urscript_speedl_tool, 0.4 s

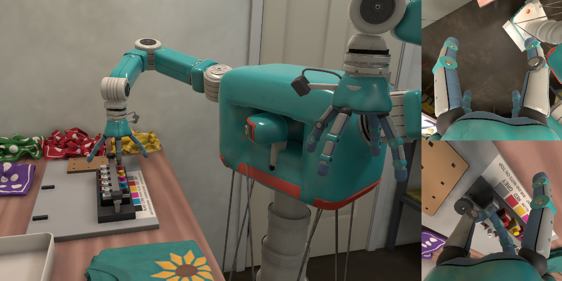R -270 401 1065, 0 100 1, 32 1 -95, 0, tips 0 -5 123, 82 0 118, 0 2 121, -85 0 117. L 219 187 524, 0 100 -1, -64 1 77, 126, tips 0 73 123, 73 0 123, 0 -73 123, -73 0 123. Base. Camera 488, 1 30 95, 100 -3 0

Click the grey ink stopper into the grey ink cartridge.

speedl(in_tool([-0.001, 0.008, -0.054, 0.00, -0.04, 0.00]), a=5) # right
rq_move(255) # right
set_thumb([0.000, -0.010, 0.006]) # right
set_index([0.012, 0.000, -0.008]) # right
set_middle([0.000, 0.012, 0.010]) # right
set_ring([-0.006, 0.000, -0.004]) # right
speedl(in_tool([0.001, 0.000, 0.000, 0.00, 0.00, 0.00]), a=5) # left
rq_move(0) # left
set_thumb([0.000, 0.000, 0.000]) # left
set_index([0.000, 0.000, 0.000]) # left
set_middle([0.000, 0.000, 0.000]) # left
set_ring([0.000, 0.000, 0.000]) # left
set_base([0.000, 0.000, 0.000])
